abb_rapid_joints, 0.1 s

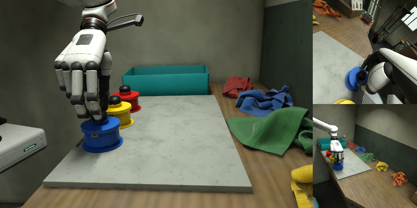R joints -24 4 109 -65 93 84, 530 64 909, 0 0 -100, 25 -97 0, 51, tips 21 31 176, 34 103 178, 8 102 178, -14 57 93, -30 55 83. Torso joints 355. Base. Camera 898 -397 1095, -40 87 -30, 92 40 -5
MoveAbsJ [-24.4,4.0,109.2,-65.2,92.6,84.5], vmax, fine, tool0;
g_MoveTo 50.5;
Set_thumb [20.7,30.8,176.4];
Set_index [34.0,102.8,178.1];
Set_middle [8.5,102.5,178.3];
Set_ring [-13.7,56.9,92.6];
Set_little [-30.4,55.0,83.4];
Set_torso [355.4];
Set_base [0.0,0.0,0.0];

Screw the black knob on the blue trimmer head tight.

MoveAbsJ [-24.5,2.2,107.1,-66.4,96.6,80.5], vmax, fine, tool0;
g_MoveTo 65.4;
Set_thumb [21.3,20.7,176.4];
Set_index [34.0,112.3,178.1];
Set_middle [8.5,112.1,178.3];
Set_ring [-13.7,57.6,93.8];
Set_little [-30.4,55.6,84.0];
Set_base [0.1,0.1,0.0];
